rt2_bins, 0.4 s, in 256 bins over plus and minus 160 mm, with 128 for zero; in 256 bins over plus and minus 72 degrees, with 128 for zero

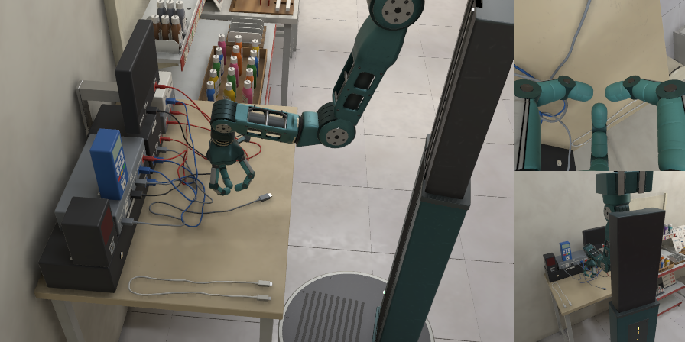R 401 90 98, -24 27 -93, -55 75 36, 17, tips 0 -17 136, 14 8 137, -15 8 136. Base. Camera 69 1140 1220, 18 -70 -69, -97 -26 1

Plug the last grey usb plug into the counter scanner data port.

0 105 96 126 105 137 172 226 128 128 128 128 128 128 128 128 128 128 128 128
